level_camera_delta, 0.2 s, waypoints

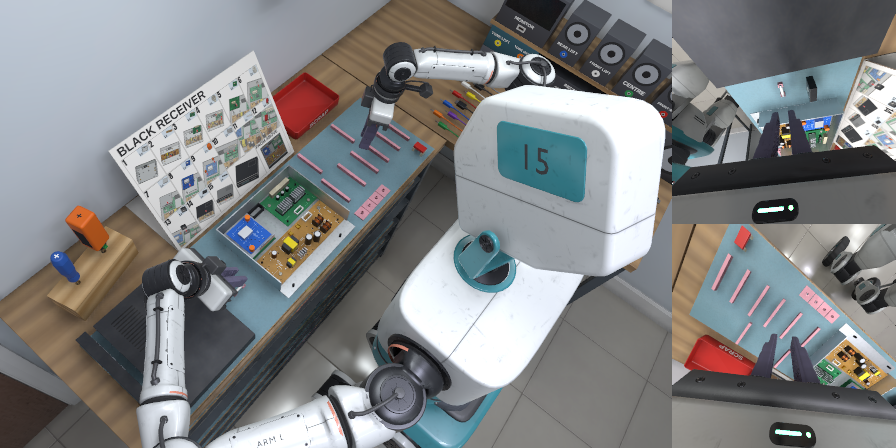R 206 951 779, -8 100 1, -15 0 -99, 26. L -80 1007 413, 37 84 40, -74 0 68, 17. Base. Camera 1109, 12 87 48, 99 -14 0

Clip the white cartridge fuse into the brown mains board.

R527508519500517500500 L503507503502505499500 B500500500
